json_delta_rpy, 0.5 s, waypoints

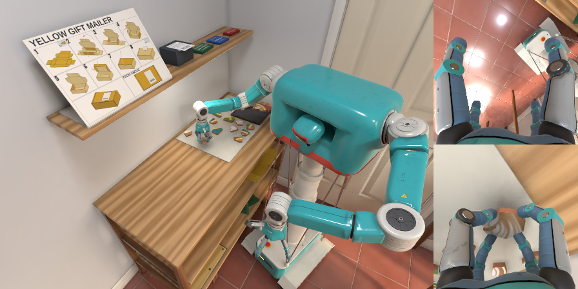R 247 -562 871, 0 0 -100, 38 -92 0, 39, tips 0 -26 123, 30 0 123, 0 26 122, -30 0 122. L 462 139 952, 0 0 -100, 0 -100 0, 126, tips 0 73 123, 73 0 123, 0 -73 123, -73 0 123. Base. Camera 851 364 1797, -45 -60 -66, -77 63 -5

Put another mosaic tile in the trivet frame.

{"right": {"position": {"x": -171.1, "y": -6.3, "z": 15.5}, "rotation": {"roll": 0.0, "pitch": 3.8, "yaw": 33.9}, "grip": 0.19, "thumb": {"thumb_x": 0.0, "thumb_y": 16.0, "thumb_z": -6.8}, "index": {"index_x": -22.6, "index_y": 0.0, "index_z": -8.8}, "middle": {"middle_x": 0.0, "middle_y": -21.4, "middle_z": -9.4}, "ring": {"ring_x": 20.8, "ring_y": 0.0, "ring_z": -8.0}}, "left": {"position": {"x": -0.3, "y": -0.1, "z": 0.1}, "rotation": {"roll": 0.0, "pitch": -0.1, "yaw": 0.0}}}
